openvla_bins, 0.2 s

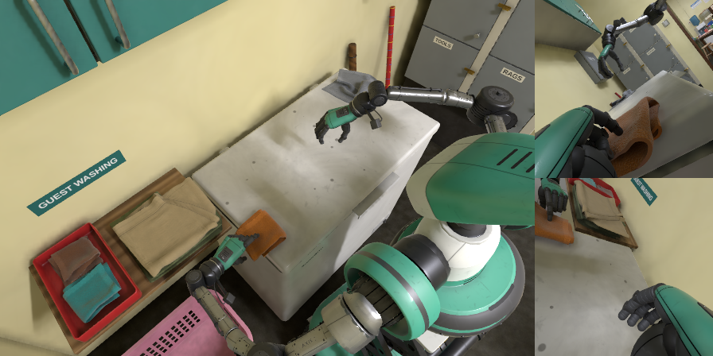R 220 -132 1175, -4 56 83, -100 1 -5, 49, tips 15 15 124, 21 79 125, 4 79 125, -13 80 121, -28 81 109. L -57 230 1130, 45 3 89, -47 86 20, 53, tips 15 0 125, 15 -94 125, 6 -44 74, -10 -40 66, -22 -39 60. Base. Camera 1906, -4 -56 -83

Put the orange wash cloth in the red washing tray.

128 128 128 128 128 128 131 128 128 128 128 128 128 128 128 128 128 128 128 128 128 128 129 126 128 133 131 126 126 128 125 128 128 133 128 128 128 128 128 128 127 128 128 128 128 128 128
